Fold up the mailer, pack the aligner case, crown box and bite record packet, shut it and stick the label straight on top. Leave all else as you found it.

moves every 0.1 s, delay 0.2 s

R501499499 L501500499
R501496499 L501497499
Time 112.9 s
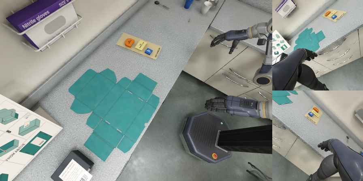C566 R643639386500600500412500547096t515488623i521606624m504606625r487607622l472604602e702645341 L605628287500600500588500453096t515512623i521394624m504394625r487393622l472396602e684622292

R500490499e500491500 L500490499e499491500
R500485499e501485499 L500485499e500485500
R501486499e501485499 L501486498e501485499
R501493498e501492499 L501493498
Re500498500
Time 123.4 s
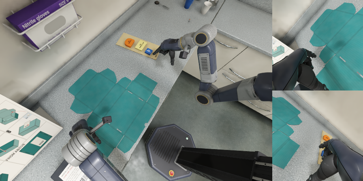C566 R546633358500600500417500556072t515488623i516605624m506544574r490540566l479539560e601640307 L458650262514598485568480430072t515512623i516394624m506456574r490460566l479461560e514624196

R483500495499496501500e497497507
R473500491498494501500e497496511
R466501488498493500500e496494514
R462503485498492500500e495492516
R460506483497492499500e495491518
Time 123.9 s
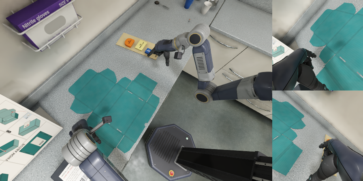C566 R535633354500600498413501549072t515488623i516605624m506544574r490540566l479539560e599638312 L458650262514598485568480430072t515512623i516394624m506456574r490460566l479461560e514624196

R462510481497493497500e495489520
R466514481498494496500e496488521
R472518483498495495500e497488520
R479521487498497494500e497488519
R486521491498499494500e498488518
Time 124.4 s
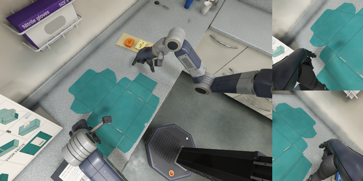C566 R515640344508599494408510537072t515488623i516605624m506544574r490540566l479539560e596632322 L458650262514598485568480430072t515512623i516394624m506456574r490460566l479461560e514624196

R491519495499500494500e499489515
R495516498499500495500e499491512
R498512499500500497500e499494508
R501506500500501499500e500497504
hold
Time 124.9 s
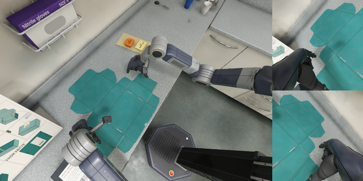C566 R511650341519598492409521536072t515488623i516605624m506544574r490540566l479539560e595627329 L458650262514598485568480430072t515512623i516394624m506456574r490460566l479461560e514625196

R501499499500500500500
hold
L501500500500500499500
hold
hold
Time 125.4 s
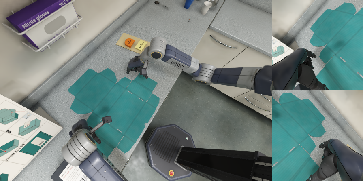C566 R511650341520598492409521537072t515488623i516605624m506544574r490540566l479539560e596627330 L458650262515598485568479430072t515512623i516394624m506456574r490460566l479461560e514624196

R502499500
hold
hold
hold
R502504501t500504501i500496501 L500503498t500496501i500504501
R504508502t500516504i500485504m501500497r500500498l500500498 L499508497t500484504i500515504m500500497r500500498l500500498
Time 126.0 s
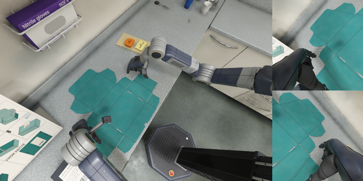C566 R511650341519598492409521537072t515488623i516605624m506544574r490540566l479539560e596627330 L458650263515598485568479430072t515512623i516394624m506456574r490460566l479461560e514624196

R504510502t500504501i500496501m501500500r500500499l500500499 L499511496t500496501i500504501m500501500r500500501l500500499
R504510503t500510502i500490502m500500499r500500499 L499510497t500490502i500510502m500500499r500500499
R503510503t500520502i500480502m500500498r500500498l500500498 L499510497t500480502i500520502m500500498r500500498l500500498
R503511503t500500499i500499499m500500501r500500501l500500501 L499510496t500500499i500501499m500500501r500500501l500500501
R504511503t500495498 L498510496t500505498
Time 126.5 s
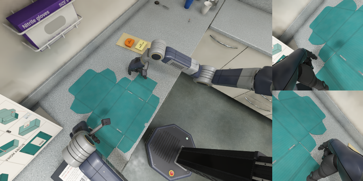C566 R512656343519598492409521536050t515503627i516590628m506544573r490540565l479539559e598629328 L457656261515598485568479430049t515497627i516410627m506456573r490460565l479461558e516626196

R504510503i499511497 L498510497i499489497r500500502
R503510503t500498499i500502499 L499510497t500502499i500498499
R503509503t500505501i500493501m500500499l501500499 L499510497t500495501i500507501m500500499r500500499l501500499
R503505501t501522500i501477500m500500497r500500497l501500498 L500506497t501478500i501523500m500500497r500500497l501500498
Rt500502500i500496500m500499500r500500499l501500500 Lt500498500i500504500m500499500r500500499l501500500
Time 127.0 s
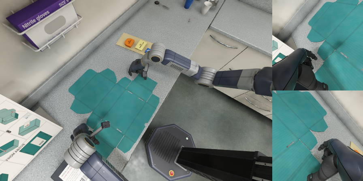C566 R513662345520598492409521536053t515500625i515592626m506544574r490540566l479539560e600631327 L456662259515598485568479430053t515500625i515408626m506457574r490460566l478461560e518628195

Rt501515499i501486499m500500499r500500498l500500499 Lt501485499i501514499m500500499r500500499l500500499
Rt499489499i499514499m500500502r500500502l500500501 Lt499511499i499486499m500500502r500500502l500500501
R501501500 L501501500l500500501
R500511498 L502510501
R499519496 L503518501
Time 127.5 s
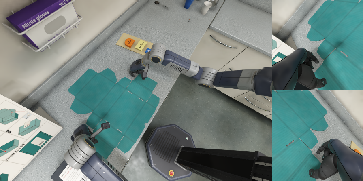C566 R513662345519598492409521536045t515506625i515588626m506544574r490540566l479539559e601631327 L455663259515598485568479430045t515494625i515412626m506457574r490460566l479461559e518628195

R500514496 L503514500
R501505497 L502504499
R503501493 L507500499
R506501489i501501500 L513500500
R512501491 L518500500
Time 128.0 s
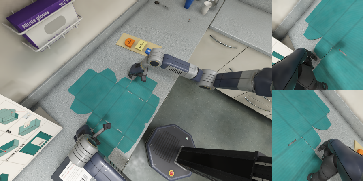C566 R513668343519598493409520537052t515501625i514593625m506544574r490540566l479539559e602633325 L457668259515598485568479430052t515499625i515407625m506457574r490460566l479461560e521630195

R520501495 L522500499i501500501
R531501499i501498501 L530500500
R539501500 L538500500e519512495
R537501500i500497501 L537500501
R529501500i500496501 L529500501i502503500
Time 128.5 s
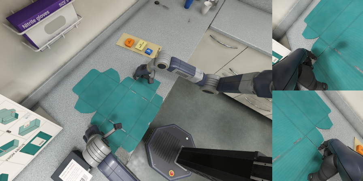C566 R525668341518598493409520537054t515501625i515595625m506544574r490540566l479539559e611638319 L470668260514598486568480430053t515499625i514405626m506457574r490460566l479461560e530636193

R517501500 L517501501
R507501500
Ri500497500
R502500499t500501500 L501499499500501499500
R503495494500500501500t501509501i500491501m500500499r500500499l500500499 L500495500500503498500
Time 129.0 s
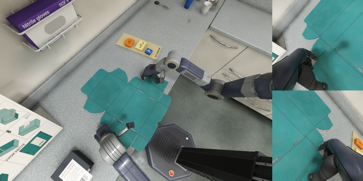C566 R533668341519598493409520537053t515501625i515593626m506544574r490540566l479539559e616641315 L478668260515598485568479430052t515499625i515408625m506457574r490460566l479461560e535639193

R504491486502501504500t501522499i501479500m500500497r500500497l500500497 L498490501501505497500
R507493471505503508500t502536495i503466496 L500491503503510495500
R510498456507504511500t503537491i504464491m500500497r500500497l501501497 L503497504505514493500i499501500
R511500449507505512500t500484498i499516497m500500502r500500502l500500503 L505499504506515492500i499500500
R510500448507505512500t498474495i497526494r500500503l500500503 L506500506506515492500i499501500
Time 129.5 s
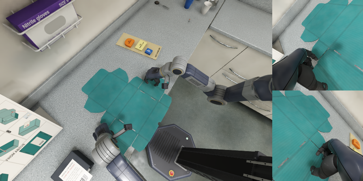C566 R535666330507600498409507541002t516534621i518559623m506544571r490540563l479539556e623645301 L478665262520597487556478420052t515499625i516408625m506457574r490460566l479461560e530636193

R510501449507505513500t498473496i497526495 L511501513506515492500i500499500
R511502450507505513500t499491494i499506492e538482424 L517501520506515492500i500501500
R511502450508504512500t500503495i500498497e540472430 L521501525506515493500t500495500i500505500m500500499r500500499l500500499
R511502450508504512500t501511497i501490499m500500498r500500498l501500498e539465439 L523501526506515493500t500499500i500501500m501500500r500500499l501500500
R511502455507504511500t500502495i500498495m500500501r500501500l501500500 L522501525505514493500i500499500m501500500r499500500l501500500
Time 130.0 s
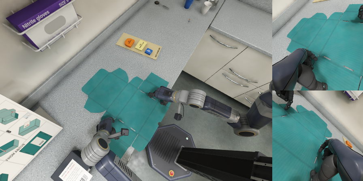C566 R541666303483598511415480548038t515510616i515582615m506544574r490540566l478539559e645639262 L485666271531595491527482405050t515498625i515410625m506457574r490460566l479461560e525633196

R509502460506504510500t500506499i500495499m500499500e524462457 L519501522504512493500m500500501r500500501l500500501
R507502466505503508500t499495498i499504497m500500501r500500501l500500501e518470473 L519502522505512493500m499500500
R505502473503502506500t500502499i500499499e515485493 L521502525505514493500
R504501483502501504500t501512496i502488495m500500498r500500498l500500498e512496504 L522502526505515493500t500498500i500502500
Rt501501498i501500499m499500500r499500500l500499500 L521502525506515493500t500493500i500508500m500500498r500500498l500500498
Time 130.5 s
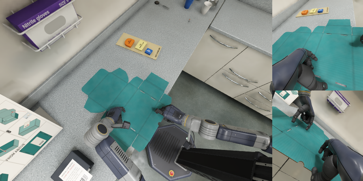C566 R545666283468592522423461551031t515515612i515578612m506544574r490540566l479539559e659622245 L496667284541591490499489401050t515498625i515409625m506457574r490460566l479461560e520630204

R502500500501500501500t501509497i501492497m500500499r500500499l500500499 L519502522506513493500t500498500i500503500m501500500r500500499l500500499
Rt500493497i499508498m500500501r500500501l500500501 L515501517504511494500t500502500i500497500
R501500500500500500500m500500501 L510504511503507496500t500506500i500493500m500500501r500500501
Rt500493499 L505512504l501500501
L502514500
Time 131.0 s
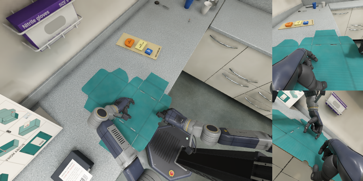C566 R545667281466591523424459550026t516519607i516576608m506543574r490540565l479539559e660622246 L505668295549586487476499403049t515497625i515410626m507457574r490460565l478461559e517626216

L502510498
Li499499500
L503510498499500500500t497500500
Lt496500500i498498500
L503509497i498498499
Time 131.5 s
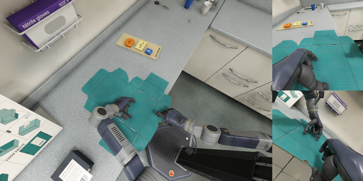C566 R545667281466591523424459551030t516516607i516578608m506543574r490540566l479539559e660623246 L504670296549587488476500403052t518500625i516409626m506457574r490460566l479461560e517625217

L503509497499500500500t494499499
Li498497499
Lt493499499i497497499
hold
Lt492499500i497498500
R500500501
Lt492499500
Li498497500
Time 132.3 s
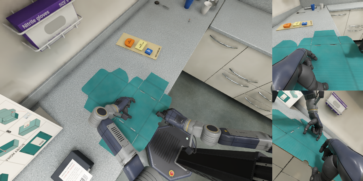C566 R545666281466591523424459551030t516516607i516578608m506543574r490540566l479539559e660623246 L505670296549586488475501403052t517500624i515408625m506457574r490460566l479461560e517625217

Re503507511 L502510498t492499500
Re505515523 Lt491498500
Re505518529 Li498497499
Re503517530
Re501516530 Lt493498500i499497499
Re499515530 Lt497491501i500506501m500500499r500500499l500500499
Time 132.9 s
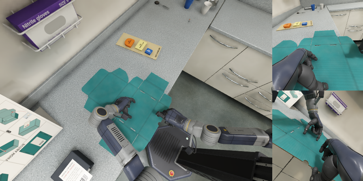C566 R545666281466591523424459550030t516516607i516578608m506543574r490540566l479539559e662630257 L505670296549586488476501403052t517499624i515408626m506457574r490460566l479461560e517625217

R500506501e498511524 Lt499485501i501512501m500500497r500500497l500500497
R499518502e498506513 Lt498487501i500511501l501500497
R499524502500501500500 Lt498483500i500514500m500500497r500500497
R500517501 Lt498478499i500520500m500500497r500500497l501499497
R500509501 Lt497478499i500520500m500500497
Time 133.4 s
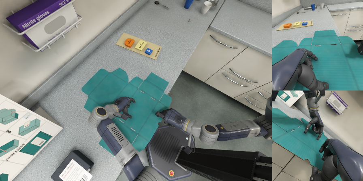C566 R545672282466591523424459551030t516516607i516578608m506543574r490540566l479539559e661635268 L504670296549586488476501403050t519498625i516409626m506456571r490460564l479461557e517625217

Lt496489500i499513500m500500497r500500497
R497500502 Lt496501500i499505500m500500497r500500497l500500498
R491499506 Lt496507500i499501499m500500497l500500498
R487498510 Lt495510500i498498499m500500497r500499498l500500498
R487496509 Lt495511500i498497500m500499498l500499499
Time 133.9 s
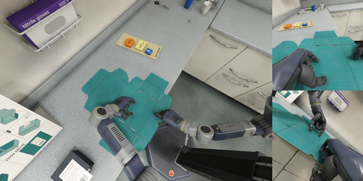C566 R544675283466591523425459551030t516516607i516578608m506543574r490540566l479539559e659636268 L505670296549586489476502403031t520482625i517416627m506456567r490460559l479460554e517625217

R490492507498500498500 Lt495512500i498496500m500499500r499498500l500499500
R494490505495500494500 Lt495513500i498495500m500500503r499499502l500500502
R495487504494500491500 Lt495511500i498494500m500501504r500500503l500501503
R494483504494500491500 Lm500501504
R491479507495500493500t500501499 Lt496510500m500500503r500501503l500501502
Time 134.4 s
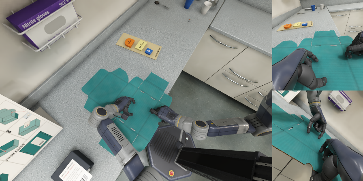C566 R538672287472594519422466553031t516515608i516578608m506543574r490540566l479539559e650640271 L505670296549586489476502403036t520486625i516415626m506456566r490458559l479459554e517626217

R486475511 Li499494499m500500503l500500502
R480476515t500503498 Lt496509500r500500502
R476481518 Ll501500502
R473489520t500503498 Lt495508500m500500501r500500501
R472498521
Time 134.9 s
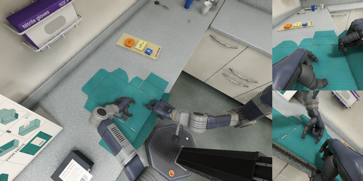C566 R531662291480597514420475554032t516514608i516578608m506543574r490540566l479539559e634646286 L505670296549586489476501403041t520490625i516413626m506457571r490459563l478460557e517625217

R476503518 Lm500500501r500500501
R485503512t499502498
R492502507 Li498495500
hold
R504499496500496501500
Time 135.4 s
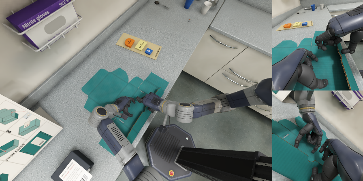C566 R520661299480597514420476554030t516516607i516578608m506543574r490540566l479539559e622646299 L505670296549586489476501403041t520491625i517413626m506457572r490459564l479461558e517625217

R516493485502489504500
R525492477503484506500e550497434
R528497474503483507500t500498500
R529504481503483506500
R528506496502484503500t501498500
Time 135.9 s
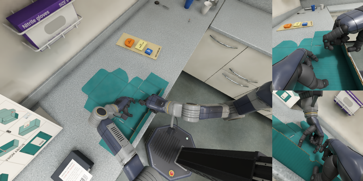C566 R527659292472595512413470539028t515518606i516578608m506543574r490540566l479539559e641644277 L505670296549586489476501403042t520492625i516413626m506457572r490459564l479461558e517625217

R528506512501484499500t501499500
R528506526500484496500
R528505535499485495500t500499500
R529504539499484494500
R529505539499483493500
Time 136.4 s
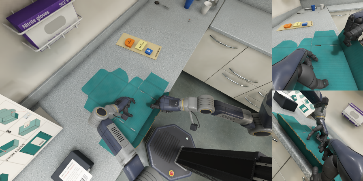C566 R542662296469595504406469510030t516516607i516578608m506543574r490540566l479539559e654639271 L505670296549586489476501403043t520492625i516413626m506457572r490459564l479461558e517625217

R524506537499482493500
R518506534499483494500
R511505526499486495500
R504504516499490495500
R493502498
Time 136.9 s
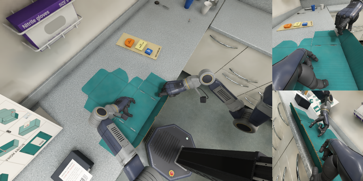C566 R554665316480598496404479481030t516516607i516578608m506543574r490540566l479539559e640644278 L505670296549586489476501403043t520492625i516413626m506457572r490459564l479461558e517625217

R482498486
R473490493500499499500
R465484504499497499500
R459488499498493499500
R458495485497489498500
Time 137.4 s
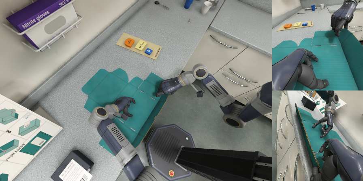C566 R546663316484599494405483473031t516516607i516578608m506543574r490540566l479539559e629646286 L505670296549586489476501403043t520493625i516413626m506457572r490459564l479461558e517625217

R466504471497487497500
R476512462497488498500
R488517463497490498500
R497516471498492499500
R501510485
